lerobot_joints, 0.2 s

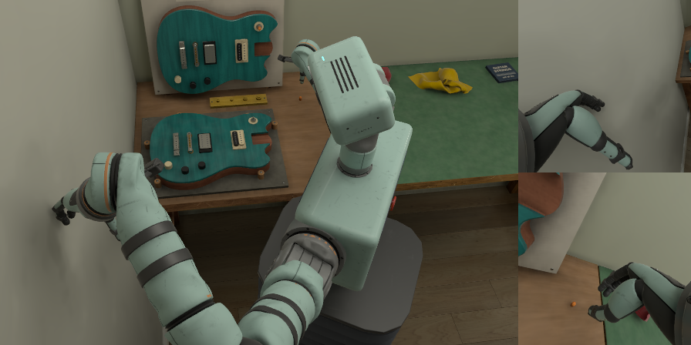R joints 5 33 40 94 30 -111 91, 300 -676 116, 10 -3 -99, -7 -100 2, 26, tips 13 17 105, 17 57 105, 4 56 105. L joints 17 123 21 108 145 -94 60, 347 343 544, 0 0 -100, -100 0 0, 81, tips 13 10 103, 18 -89 104, 4 -90 105. Torso joints 395. Base. Camera -67 665 1223, 24 -60 -76, -92 -39 2
{"right_j1.pos": 4.6, "right_j2.pos": 32.6, "right_j3.pos": 39.9, "right_j4.pos": 93.7, "right_j5.pos": 30.4, "right_j6.pos": -110.8, "right_j7.pos": 91.1, "right_grip.pos": 33, "right_thumb_x.pos": 12.6, "right_thumb_y.pos": 17.4, "right_thumb_z.pos": 104.6, "right_index_x.pos": 17.3, "right_index_y.pos": 56.5, "right_index_z.pos": 105.3, "right_middle_x.pos": 3.6, "right_middle_y.pos": 56.4, "right_middle_z.pos": 105.3, "left_j1.pos": 16.8, "left_j2.pos": 123.1, "left_j3.pos": 21.3, "left_j4.pos": 108.2, "left_j5.pos": 144.5, "left_j6.pos": -94.0, "left_j7.pos": 60.5, "left_grip.pos": 100, "left_thumb_x.pos": 12.7, "left_thumb_y.pos": 10.3, "left_thumb_z.pos": 103.3, "left_index_x.pos": 17.8, "left_index_y.pos": -89.1, "left_index_z.pos": 104.3, "left_middle_x.pos": 3.7, "left_middle_y.pos": -89.6, "left_middle_z.pos": 105.5, "t1.pos": 395.0, "forward.pos": 0.0, "left.pos": 0.0, "turn_left.pos": 0.0}

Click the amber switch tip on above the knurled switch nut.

{"right_j1.pos": 5.4, "right_j2.pos": 35.0, "right_j3.pos": 37.1, "right_j4.pos": 88.6, "right_j5.pos": 31.6, "right_j6.pos": -111.0, "right_j7.pos": 88.2, "right_grip.pos": 28, "right_thumb_x.pos": 12.6, "right_thumb_y.pos": 19.9, "right_thumb_z.pos": 104.1, "right_index_x.pos": 17.3, "right_index_y.pos": 55.6, "right_index_z.pos": 105.4, "right_middle_x.pos": 3.6, "right_middle_y.pos": 55.4, "right_middle_z.pos": 104.8, "left_j1.pos": 16.8, "left_j2.pos": 123.0, "left_j3.pos": 21.3, "left_j4.pos": 108.4, "left_j5.pos": 144.4, "left_j6.pos": -93.9, "left_j7.pos": 60.5, "left_grip.pos": 100, "left_thumb_x.pos": 12.7, "left_thumb_y.pos": 10.4, "left_thumb_z.pos": 103.3, "left_index_x.pos": 17.8, "left_index_y.pos": -89.1, "left_index_z.pos": 104.3, "left_middle_x.pos": 3.4, "left_middle_y.pos": -89.6, "left_middle_z.pos": 105.2, "t1.pos": 395.9, "forward.pos": 0.1, "left.pos": 0.0, "turn_left.pos": 0.0}
